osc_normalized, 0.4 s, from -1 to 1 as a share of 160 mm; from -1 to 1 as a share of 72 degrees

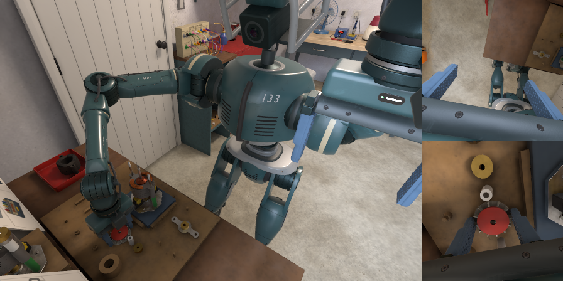R 501 -185 24, 0 0 -100, -100 1 0, 58. L 380 258 448, 0 0 -100, 0 -100 0, 110. Base. Camera 635 229 640, -65 -45 -61, -58 82 1

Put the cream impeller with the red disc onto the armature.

[0.002, -0.001, 0.489, 0.000, 0.000, 0.000, 0.13, 0.000, 0.000, 0.000, 0.000, 0.000, 0.000, -1.00, 0.000, 0.000, 0.000]
